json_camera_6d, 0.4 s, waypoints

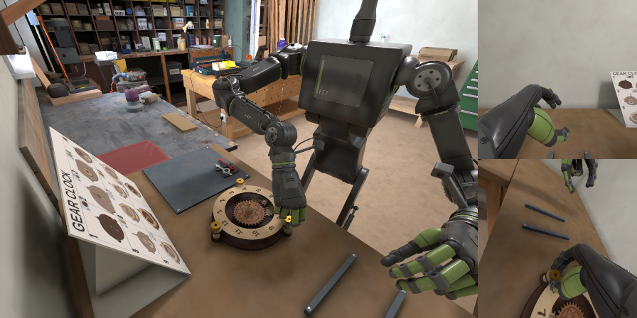R 135 158 591, -2 83 55, 17 55 -82, 17, tips 15 30 124, 24 62 125, 6 62 126, -10 42 57, -22 42 52. L 249 174 352, -82 52 25, 34 8 94, 50, tips 15 -15 124, 23 -79 126, 6 -79 125, -10 -41 66, -21 -39 59. Base. Camera 1362, 2 -84 -54
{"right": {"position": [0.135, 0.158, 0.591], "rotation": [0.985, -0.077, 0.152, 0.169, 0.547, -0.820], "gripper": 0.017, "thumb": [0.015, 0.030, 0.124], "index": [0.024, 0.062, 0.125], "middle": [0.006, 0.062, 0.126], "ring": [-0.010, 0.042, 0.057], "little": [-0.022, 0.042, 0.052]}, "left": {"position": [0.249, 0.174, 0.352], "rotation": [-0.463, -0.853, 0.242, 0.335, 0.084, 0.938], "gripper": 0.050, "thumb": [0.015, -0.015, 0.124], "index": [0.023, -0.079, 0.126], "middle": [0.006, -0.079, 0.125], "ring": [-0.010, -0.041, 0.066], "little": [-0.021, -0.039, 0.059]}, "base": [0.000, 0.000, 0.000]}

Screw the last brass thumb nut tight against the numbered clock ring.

{"right": {"position": [0.137, 0.159, 0.591], "rotation": [0.800, 0.343, -0.492, -0.600, 0.429, -0.675], "gripper": 0.002, "thumb": [0.016, 0.044, 0.120], "index": [0.022, 0.054, 0.123], "middle": [0.005, 0.052, 0.122], "ring": [-0.010, 0.042, 0.056], "little": [-0.022, 0.042, 0.051]}, "left": {"position": [0.249, 0.174, 0.352], "rotation": [-0.463, -0.852, 0.242, 0.336, 0.084, 0.938], "gripper": 0.050, "thumb": [0.015, -0.015, 0.124], "index": [0.023, -0.079, 0.125], "middle": [0.006, -0.079, 0.125], "ring": [-0.010, -0.041, 0.066], "little": [-0.021, -0.039, 0.060]}, "base": [0.000, 0.000, 0.000]}
